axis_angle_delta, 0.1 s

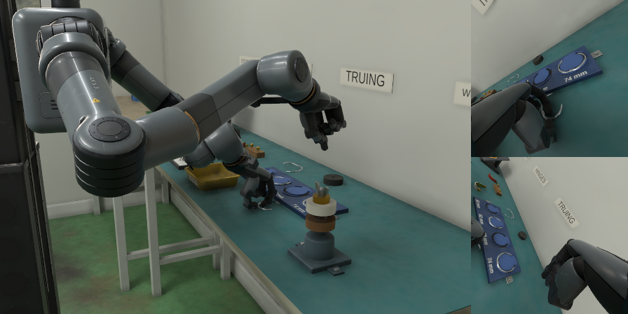R 566 -245 197, 34 -1 -94, 70 68 24, 0, tips 23 43 81, 23 47 124, 6 44 75, -13 40 67. L 465 -83 0, 0 0 -100, -84 -54 0, 2, tips 17 -33 107, 25 -59 109, 6 -44 70, -13 -41 62. Camera 154 -1088 433, 24 93 -27, 97 -25 -1

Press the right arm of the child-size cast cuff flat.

right position: 0.0 0.0 0.0; thumb: 0.0 0.1 -0.1; index: 0.0 0.0 0.0; middle: 0.0 0.0 0.0; ring: 0.0 0.1 0.0
left position: 0.0 0.0 0.0; gripper: 0.4; thumb: 0.1 0.0 0.0; index: -0.1 -0.1 0.0; middle: 0.0 0.0 0.4; ring: 0.0 0.0 0.4
